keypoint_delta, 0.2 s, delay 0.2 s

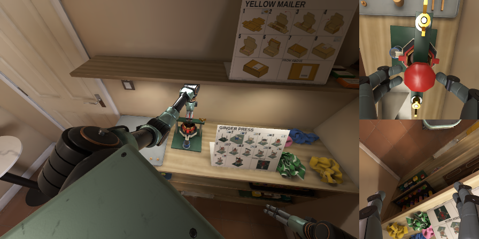R 445 669 17, 17 97 19, -75 0 66, 126, tips 0 -75 146, 12 74 147, -12 74 147. L 67 616 581, 0 100 0, 13 0 99, 60, tips 0 39 138, 12 -38 139, -12 -38 139. Base. Head 41 48. Camera 1705, 0 74 67, 100 0 0

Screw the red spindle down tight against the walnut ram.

R500500500500500500500500500 L501500499433500485565500517t500500500i500500500m500500500 B500500500 E499500
